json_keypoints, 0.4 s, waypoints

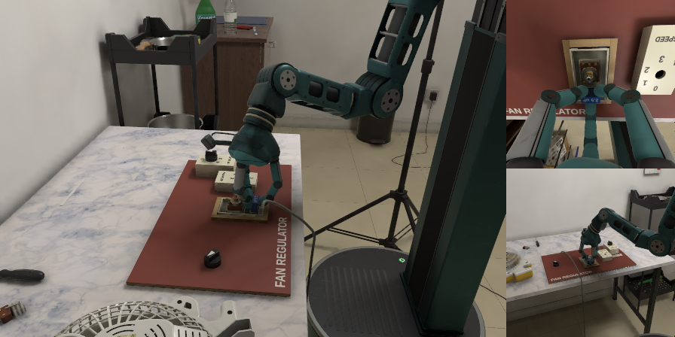R 409 243 742, 1 4 -100, -52 -85 -4, 15, tips 0 -14 152, 13 8 151, -16 9 153. Camera 349 942 1186, 8 -88 -47, -100 -9 1
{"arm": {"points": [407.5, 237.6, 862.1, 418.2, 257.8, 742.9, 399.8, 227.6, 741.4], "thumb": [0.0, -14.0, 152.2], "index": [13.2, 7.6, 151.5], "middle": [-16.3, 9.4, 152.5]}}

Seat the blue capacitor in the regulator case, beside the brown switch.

{"arm": {"points": [416.2, 242.0, 860.5, 416.3, 252.4, 740.5, 405.5, 234.6, 740.7], "thumb": [-1.0, -9.9, 150.7], "index": [8.1, 9.6, 150.3], "middle": [-5.3, 2.4, 146.5]}}
